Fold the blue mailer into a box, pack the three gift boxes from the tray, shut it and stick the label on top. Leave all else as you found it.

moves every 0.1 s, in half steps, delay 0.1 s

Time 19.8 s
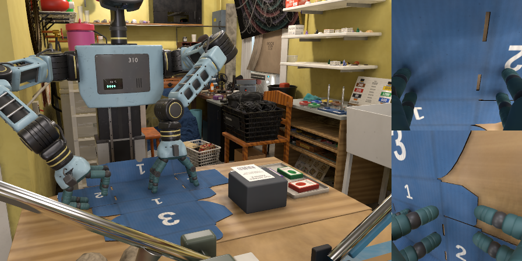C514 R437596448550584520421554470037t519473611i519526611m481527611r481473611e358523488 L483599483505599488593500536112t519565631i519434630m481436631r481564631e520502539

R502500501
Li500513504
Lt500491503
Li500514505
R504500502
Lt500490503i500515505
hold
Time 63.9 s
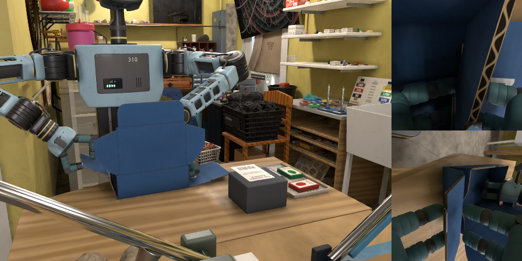C514 R425580479569569522562428530039t519470617i519525617m481525616r481472617e325519506 L486605498501600500592499538000t518507605i519495605m481495605r481507605e533518548

R504498502r500486500
Rr500498500
Rr500500499
hold
R505498502t500503498i500498498m500498498r500503498
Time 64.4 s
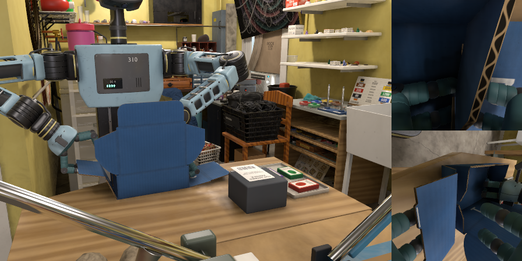C514 R425580479569569522562428530054t519465618i519535618m481535618r481465618e325519505 L486605498501600500592499538000t518507605i519495605m481495605r481507605e533518548

R522488501499500506500t500505499i500493499m500493499r500507499
R539476502497500512500t500510497i500484495m500484495r500516496
R553468504495500515500t500516494i500476490m500476490r500525490e541472464 Le497508497
R561466510493502516500t500516493i500476488m500476488r500525488
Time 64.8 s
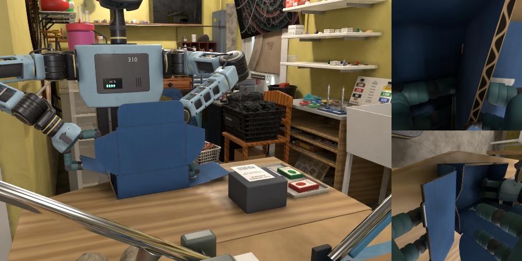C514 R430577480565573521566431531031t519475615i519522614m481522614r481477615e329517502 L486605498501600500592499538000t518507605i519495605m481495605r481507605e533517548

R564472514493502516500t500511495i500484491m500484491r500518490
R564478518490502517500t500492500i500514502m500514502r500486500
R565488521489502519500r500478503
R564498523490502522500i500521505m500520505r500475503
